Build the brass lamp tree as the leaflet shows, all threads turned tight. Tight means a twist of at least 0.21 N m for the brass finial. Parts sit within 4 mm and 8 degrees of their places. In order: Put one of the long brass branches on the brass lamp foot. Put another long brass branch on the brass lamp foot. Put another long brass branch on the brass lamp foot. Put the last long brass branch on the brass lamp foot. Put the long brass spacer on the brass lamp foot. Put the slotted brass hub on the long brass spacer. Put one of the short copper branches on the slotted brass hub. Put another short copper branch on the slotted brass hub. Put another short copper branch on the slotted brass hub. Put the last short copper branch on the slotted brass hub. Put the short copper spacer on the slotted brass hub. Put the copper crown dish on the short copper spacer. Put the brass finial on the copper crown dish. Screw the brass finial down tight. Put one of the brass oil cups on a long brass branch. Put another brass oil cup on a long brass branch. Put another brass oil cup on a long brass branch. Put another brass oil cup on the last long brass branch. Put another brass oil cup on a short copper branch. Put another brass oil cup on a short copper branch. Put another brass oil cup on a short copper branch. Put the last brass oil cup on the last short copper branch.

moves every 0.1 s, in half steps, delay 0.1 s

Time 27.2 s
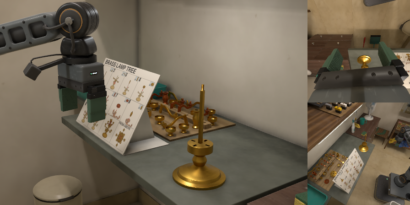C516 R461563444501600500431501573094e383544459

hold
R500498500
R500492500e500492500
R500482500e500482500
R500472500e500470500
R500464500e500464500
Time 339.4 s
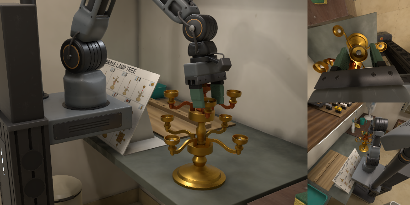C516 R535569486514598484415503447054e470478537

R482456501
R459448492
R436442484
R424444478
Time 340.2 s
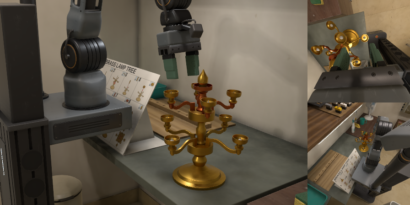C516 R516550482514598484415503447054e453472546

R498502498
hold
hold
hold
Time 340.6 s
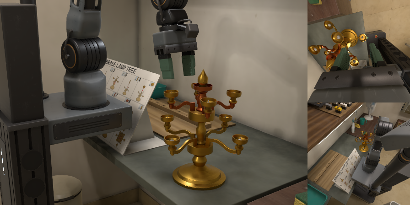C516 R515551482514598484415503447054e453472546

hold
hold
hold
hold
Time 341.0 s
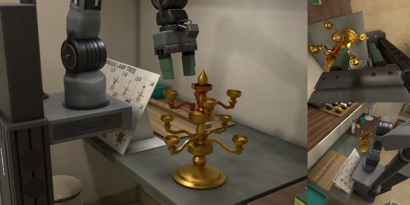C516 R515551482514598484415503447054e453472546

hold
hold
hold
hold
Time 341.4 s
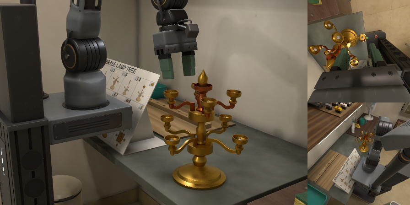C516 R515551482514598484415503447054e453472546

done
